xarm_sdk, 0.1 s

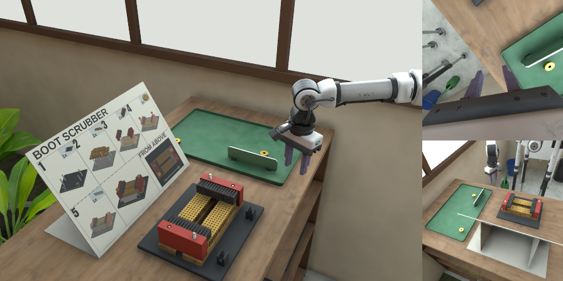R 630 -185 87, 1 -1 -100, 97 -25 1, 43. Base. Camera 342 625 729, 48 -68 -55, -82 -57 -2
arm.set_servo_cartesian([629.9, -185.3, 87.1, 179.5, 0.3, 75.3])
arm.set_gripper_position(330)
base.move(0.0, 0.0, 0.0)

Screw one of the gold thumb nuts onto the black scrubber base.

arm.set_servo_cartesian([630.7, -185.6, 86.3, 179.6, 0.2, 75.3])
base.move(38.2, -29.2, 0.1)
